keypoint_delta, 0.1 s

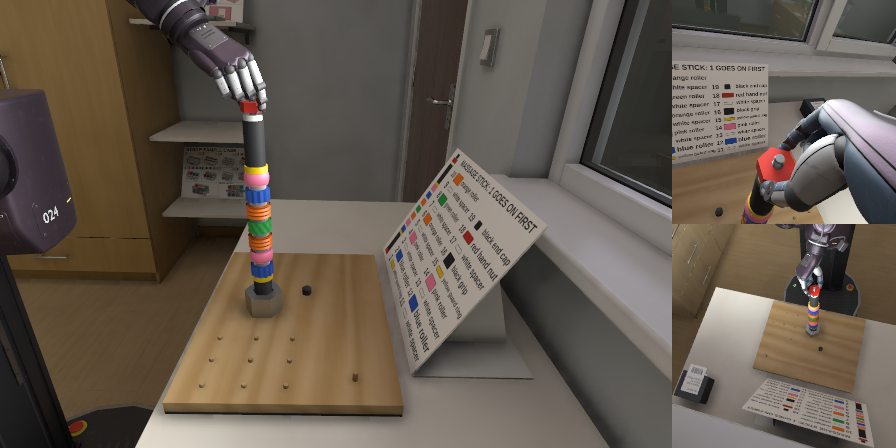R -122 82 606, 28 91 32, 75 0 -66, 16, tips 12 19 104, 13 58 106, 5 36 55, -8 34 50, -18 33 45. Base. Camera 472, 1 41 91, 100 -2 0

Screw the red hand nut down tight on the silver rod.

R494499506524501481497501495t501502500i500497499m500500502r500500500l500500500 B500500500
